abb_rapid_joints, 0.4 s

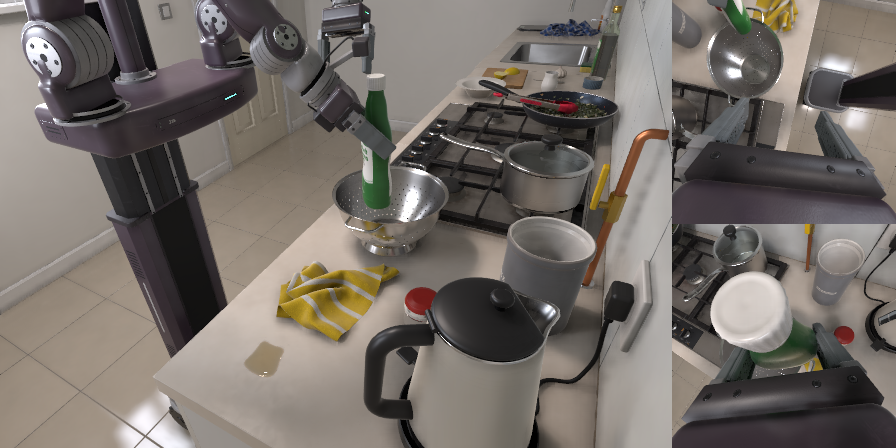R joints -17 11 51 83 122 15 44, 547 6 276, 58 40 -71, 57 -82 1, 77. L joints 21 17 -6 133 37 43 41, 370 208 332, 13 -39 -91, -99 -4 -13, 94. Torso joints 921. Camera 824 -604 553, -44 71 -56, 87 49 -6
T_ROB_R: MoveAbsJ [-16.5,10.6,50.9,82.9,121.7,14.8,43.9], vmax, fine, tool0;
T_ROB_R: g_MoveTo 77.3;
T_ROB_L: MoveAbsJ [20.7,17.1,-6.2,133.3,37.2,43.0,40.9], vmax, fine, tool0;
T_ROB_L: g_MoveTo 94.0;
Set_torso [921.2];

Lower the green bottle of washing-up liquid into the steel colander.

T_ROB_R: MoveAbsJ [-24.6,21.0,49.8,74.9,119.2,17.4,43.2], vmax, fine, tool0;
T_ROB_R: g_MoveTo 67.3;
T_ROB_L: MoveAbsJ [20.7,17.1,-6.2,133.3,37.2,43.1,40.8], vmax, fine, tool0;
